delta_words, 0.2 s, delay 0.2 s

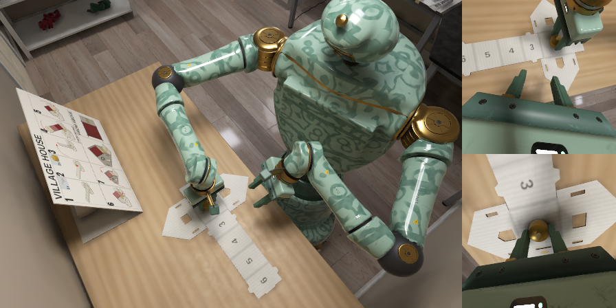R -80 910 376, 0 100 -1, -81 0 -59, 38. L 69 827 364, -56 82 -12, -21 0 98, 50. Base. Camera 931, 0 85 52, 100 0 0

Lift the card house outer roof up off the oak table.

R right 1 up 8 near 2 tipaway 0 open 20 L left 4 down 4 away 5
